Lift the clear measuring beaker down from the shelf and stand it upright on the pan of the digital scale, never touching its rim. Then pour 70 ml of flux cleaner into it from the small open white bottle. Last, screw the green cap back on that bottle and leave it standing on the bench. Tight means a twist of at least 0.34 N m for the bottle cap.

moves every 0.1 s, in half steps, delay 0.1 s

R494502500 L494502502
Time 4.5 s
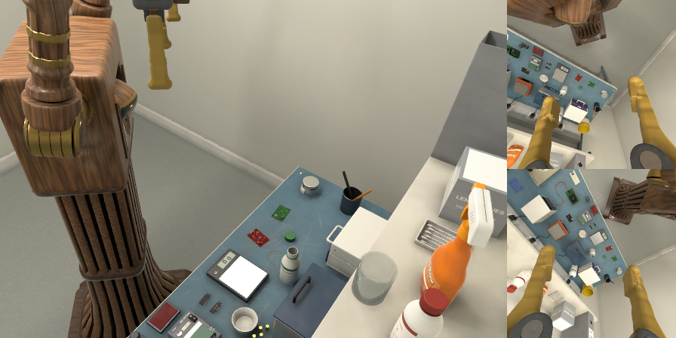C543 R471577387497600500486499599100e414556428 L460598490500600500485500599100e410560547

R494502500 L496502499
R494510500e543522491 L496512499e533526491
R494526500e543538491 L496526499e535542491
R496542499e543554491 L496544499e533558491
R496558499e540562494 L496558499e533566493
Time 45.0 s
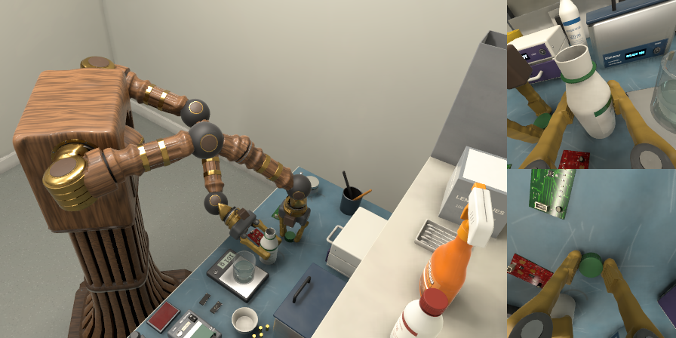C543 R541760456500600500590500456032e473664455 L527748434579529446443500418045e459694525

hold
hold
hold
R492480500500494500500
R492462500499486498500
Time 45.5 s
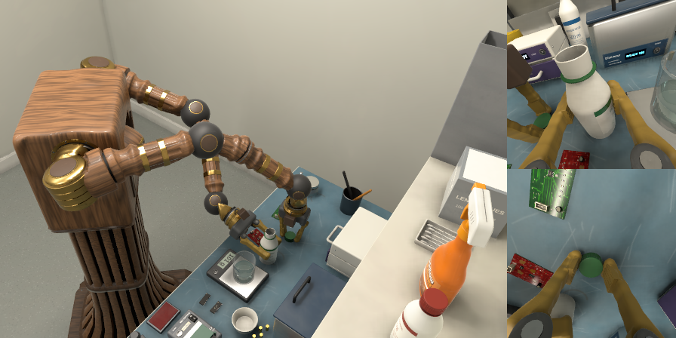C543 R541760456500600500590500456032e473663455 L527748434579529446443500418045e459693525

R492432500499474498500
R492408500500464500500
R492384500500454500500
R489370499500446500500
R483364492500436500500
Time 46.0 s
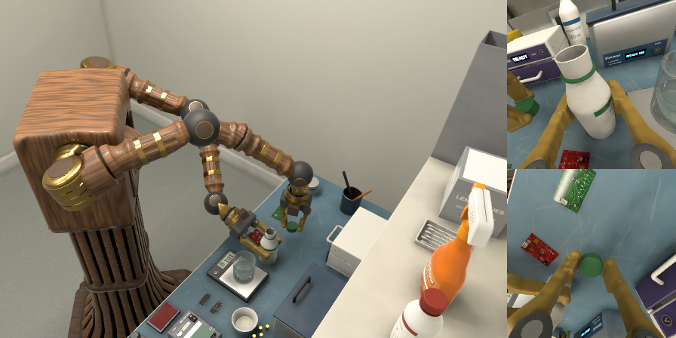C543 R541743456501600500598499479032e469651456 L527748434579529446443500418045e459694525

R476370481500424500500e494442469
R462396465500412500500
R449426447501400502500
R435458434499392502500
R429480426498388501500e495462458
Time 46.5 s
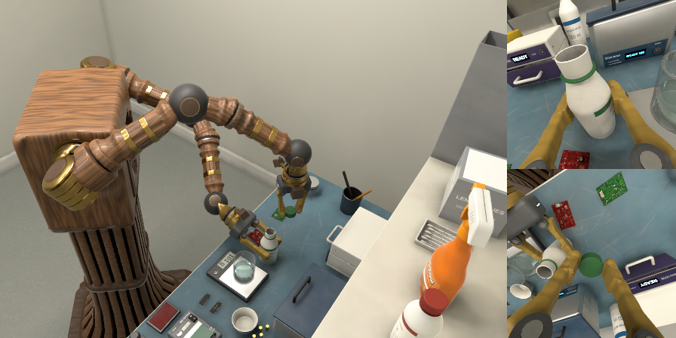C543 R535724449501600500593499536032e463632451 L527748434579529446443500418045e459693525

R429492426498392501500
R434500433500402500500
R449512449501426502500
R464520466501452502500
R479520483498474501500
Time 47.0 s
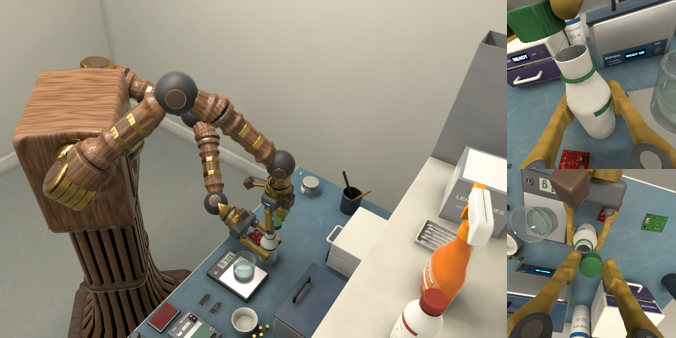C543 R525725437501600500557499582032e459623443 L527748434579529446443500418045e459693525

hold
hold
hold
hold
R494500500
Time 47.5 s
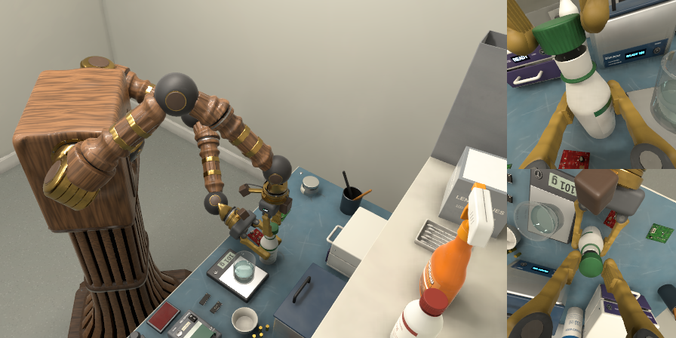C543 R524727436501600499553500585032e459623442 L527748434579529446443500418045e459693525

R492500500
R487502499
R487506499
R490508501
R492512500
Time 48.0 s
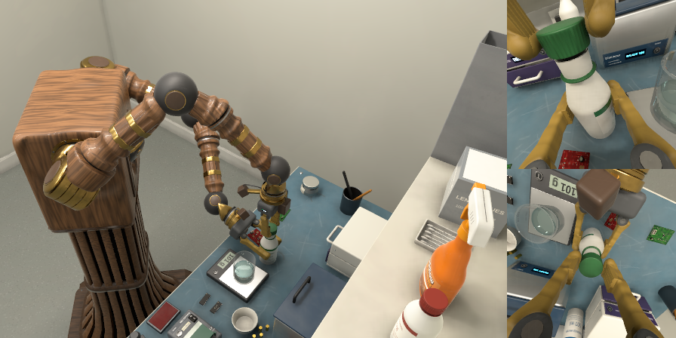C543 R522728436501600499553500585032e459623442 L527748434579529446443500418045e459693525

R494512500
R496512499
R496512499
R496512501
R496510501
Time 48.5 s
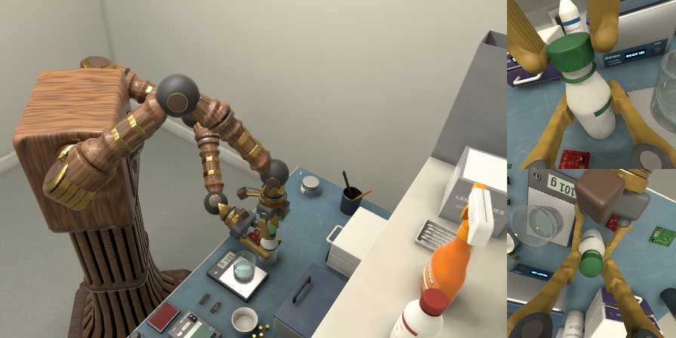C543 R522730436501600499553500585032e460624442 L527748434579529446443500418046e459693525

R496508499
R496498499
hold
hold
hold
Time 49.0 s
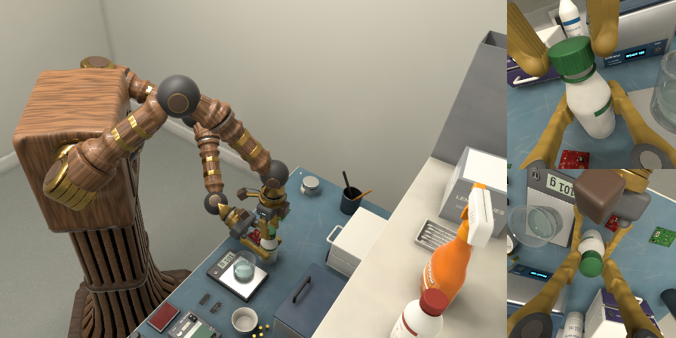C543 R522731436501600499553500585032e460624442 L527748434579529446443500418045e459694525

hold
hold
R496498499500516500500
R496500499502556499500
R496502499502598499500
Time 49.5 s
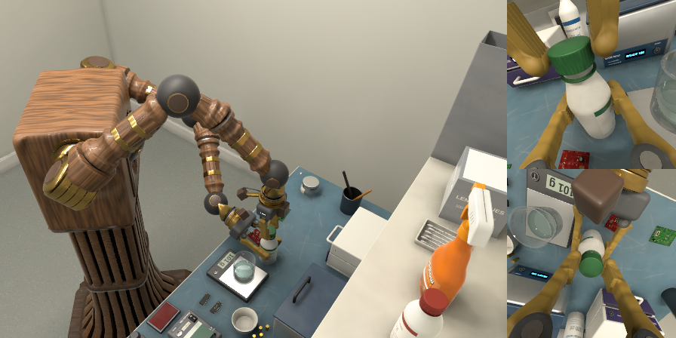C543 R522731436501600500559500581032e460624443 L527748434579529446443500418045e459693525

R496502499502628499500
R496502499500642500500
R496502499500646500500e520554544
R496502499500648500500e520548530
R495502497500648500500e522540513
